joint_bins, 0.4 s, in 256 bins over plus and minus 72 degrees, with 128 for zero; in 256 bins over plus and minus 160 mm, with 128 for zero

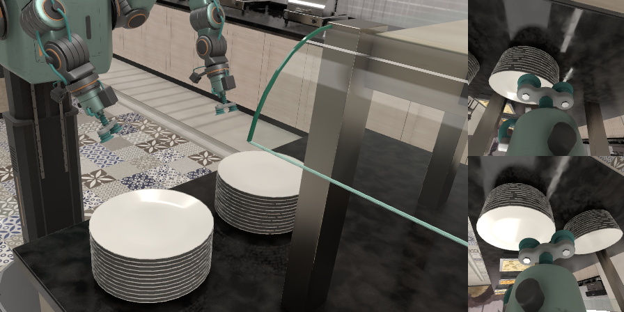R joints 143 -7 -1 111 -20 -6 -24, 582 -138 250, 38 27 -88, -58 81 0, 40. L joints 142 2 -1 122 -2 8 -7, 542 256 207, 46 -3 -89, 7 100 1, 40. Torso joints 785. Camera 1382 -607 657, -61 66 -44, 70 71 8

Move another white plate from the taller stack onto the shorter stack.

128 128 128 129 128 128 128 255 129 128 128 129 128 129 128 255 128
